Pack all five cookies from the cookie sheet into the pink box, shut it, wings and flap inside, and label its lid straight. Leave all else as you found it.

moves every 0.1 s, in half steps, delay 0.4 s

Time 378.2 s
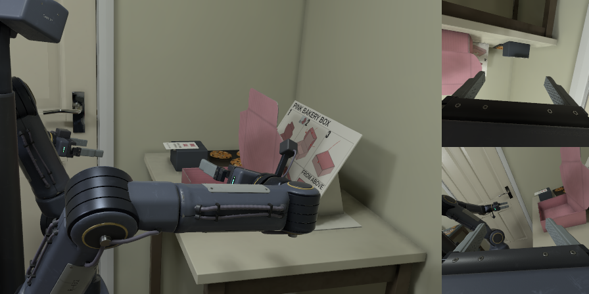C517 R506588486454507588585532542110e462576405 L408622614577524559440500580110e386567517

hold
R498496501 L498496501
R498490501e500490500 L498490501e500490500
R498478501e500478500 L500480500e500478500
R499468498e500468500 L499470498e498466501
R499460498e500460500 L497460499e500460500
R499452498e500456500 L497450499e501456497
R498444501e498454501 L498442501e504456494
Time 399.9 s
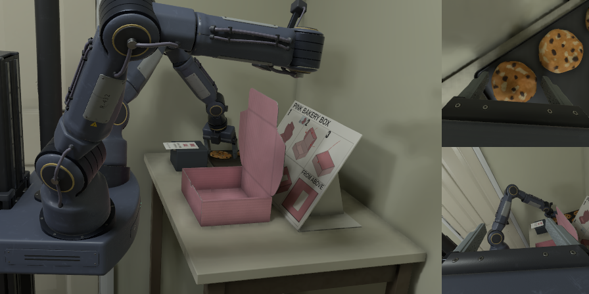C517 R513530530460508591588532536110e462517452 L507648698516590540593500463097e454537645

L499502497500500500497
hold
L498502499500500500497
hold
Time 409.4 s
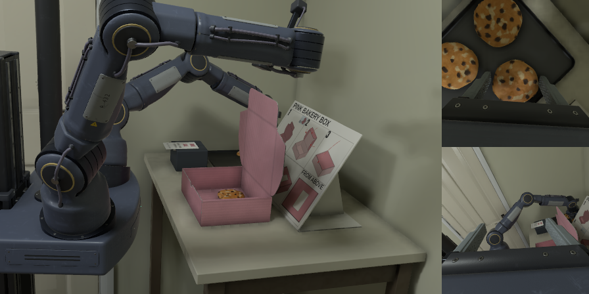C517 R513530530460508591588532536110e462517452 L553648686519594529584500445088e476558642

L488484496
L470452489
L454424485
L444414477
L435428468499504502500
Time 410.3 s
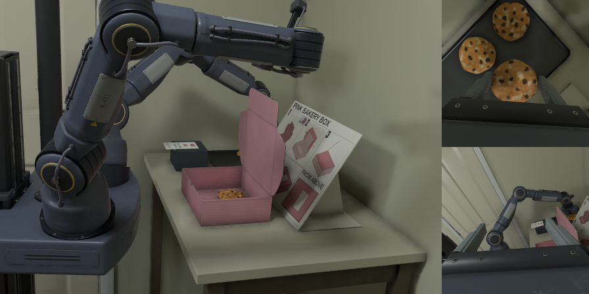C517 R512529530460508591588532536110e462517452 L544634683519594529584500445085e469545641

L410496430499518502500
L414494428499518502500
L416494424499518502500e438460472
L424494417499518502500
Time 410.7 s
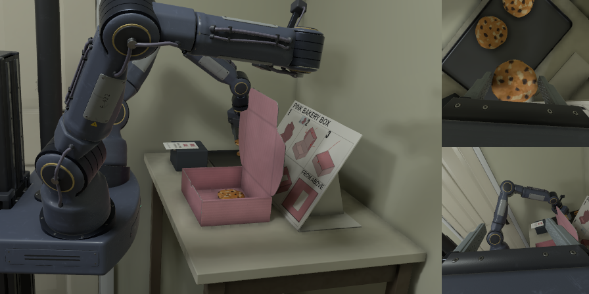C517 R513530530460508591588532536110e462517452 L527628671522594526578500437085e454529636

L434496411499520502500
L447494400497520501500
L460494395497520501500
L476492390499520502500
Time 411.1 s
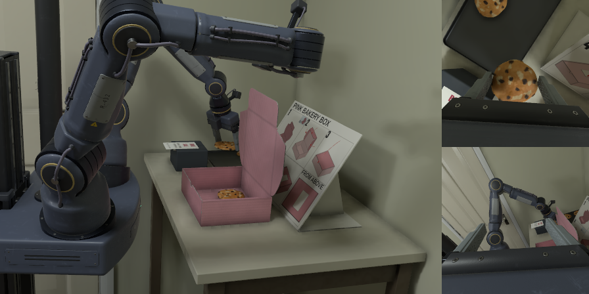C517 R513530530460507591588532536110e462517452 L510627656524594524569500428085e441518630

L491494389499520502500
L501494387499520502500
L507494388499518502500
L510494390497518501500
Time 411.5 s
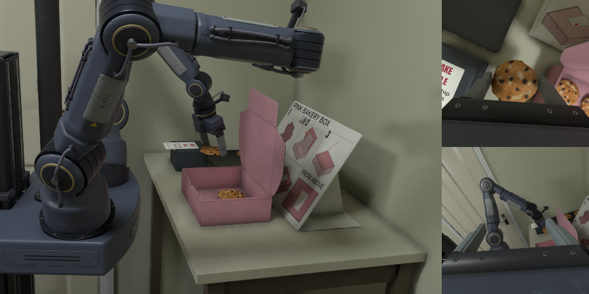C517 R513530530460507591588532536110e462517452 L500626635527594519558500418085e432512623

L511494388497518501500
L509502392499518502500
L508516394499518502500e571516494
L504538414497514501500
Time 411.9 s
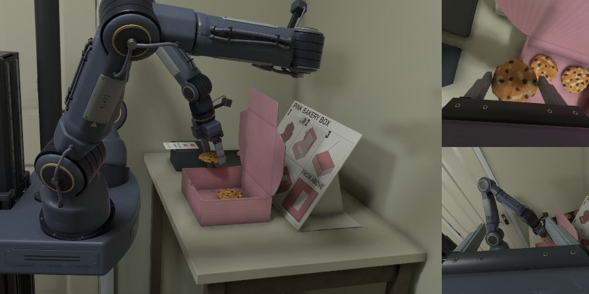C517 R513530530460507591588532536110e462517452 L501625612528595515546501411085e433511619

L499562441
L494578465
L492584480500500500500
L493574487
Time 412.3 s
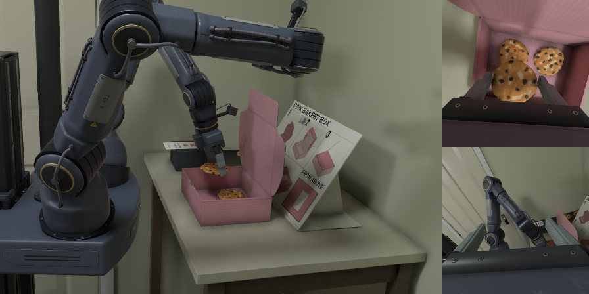C517 R513530530460507591588532536110e462517452 L503626590529595511535500406085e444513618

L494550495
L496528498
L497510501
hold
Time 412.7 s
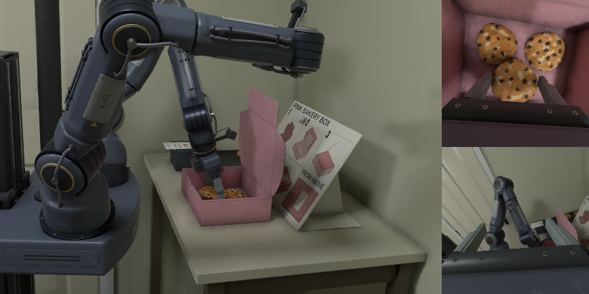C517 R513530530460507591588532536110e462517452 L503643583529595510533500406085e463520614

hold
hold
L500498500500500500512
hold
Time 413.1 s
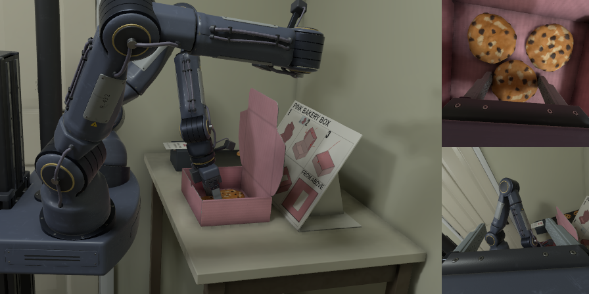C517 R513530530460507591588532536110e462517452 L502648582529595510533500406085e471525613

hold
hold
L497500501
hold
L498478504
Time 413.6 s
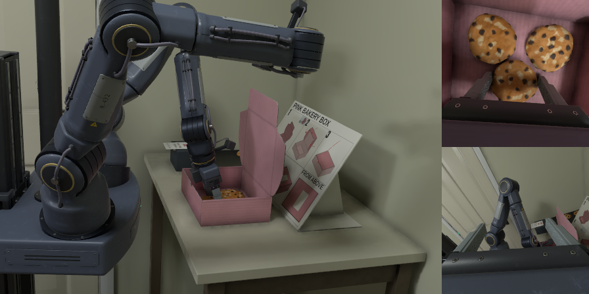C517 R513530530460507591588532536110e462517452 L503648582529595510533500406088e471525613

L502436510
L504406518
L504396527
L499414549501494498500
L493444578501486498500
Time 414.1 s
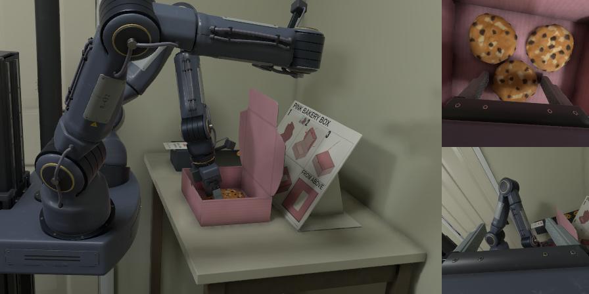C517 R513530530460507591588533536110e462517452 L503647583529595510533500406097e469524613

L486476599504480497500
L484494612504476497500
L482504615504476497500
L486506612505478496500
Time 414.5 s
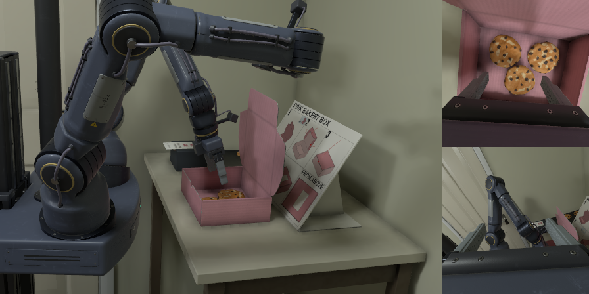C517 R513530530460507591588532536110e462517452 L503627589530595511535500406097e447513617

L491506613505478496500
L500506611505476496500
L509506611504476497500
L520504612505476496500e518516525
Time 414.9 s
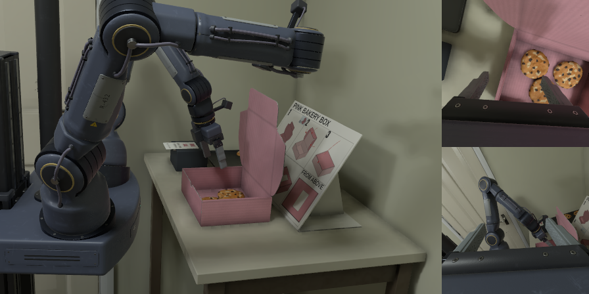C517 R513530530460507591588532536110e462517452 L501625610529594517548501413097e435511619

L527502607505476496500
L535502605505476496500
L544502600505478496500
L551502601505478496500
